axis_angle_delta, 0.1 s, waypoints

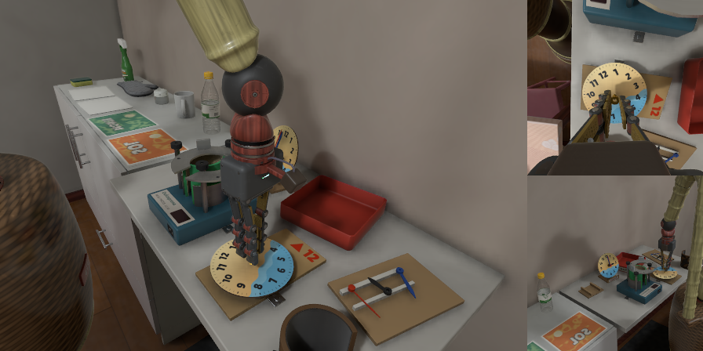R 498 -97 68, 0 0 -100, 84 54 0, 15. Camera 389 -516 452, 25 84 -49, 96 -27 2

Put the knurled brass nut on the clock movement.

position: -0.1 0.0 -1.4; rotation: 0.88 0.46 0.12 0.3; gripper: 1.0
